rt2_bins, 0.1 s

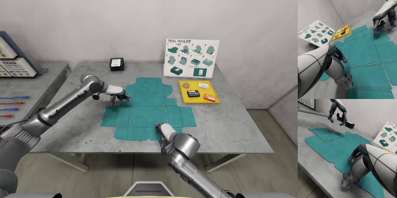R 408 -50 24, 6 28 -96, 96 25 14, 27, tips 15 21 122, 16 81 124, 6 47 80, -11 44 72. L 593 172 90, -7 -6 -100, -41 91 -3, 27, tips 15 -21 122, 17 -81 124, 6 -47 80, -11 -44 71. Base. Head 0 49. Camera 132 1 669, 65 0 -76, 0 -100 0

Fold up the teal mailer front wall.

0 128 128 128 128 128 128 189 128 128 128 128 128 128 128 128 128 128 128 128 126 111 121 132 124 115 189 128 128 128 128 128 128 128 128 128 128 128 128 128 128 128 128 128
